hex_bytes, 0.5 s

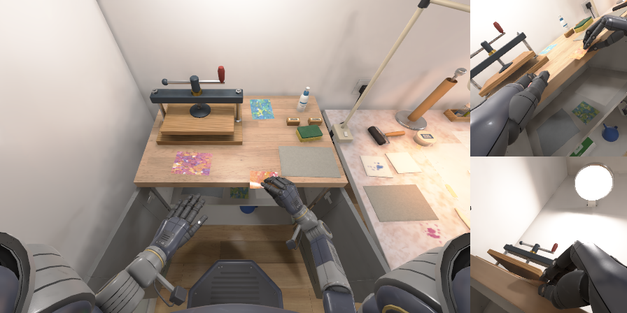R 110 615 311, -68 26 69, -19 -96 19, 0, tips 15 39 125, 21 52 126, 3 52 127, -13 49 122, -28 49 109. L -133 604 148, 20 93 30, -30 35 -89, 30, tips 55 -103 75, 27 -143 97, 4 -154 102, -18 -145 98, -39 -122 87. Camera 1463, 0 81 58, 100 0 0

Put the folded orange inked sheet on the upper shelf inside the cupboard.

97B8454E6800800800FFF8008008008008008008008008008008008008008008008048037FD800800800B0B800800800800800800800800800800800800800800800
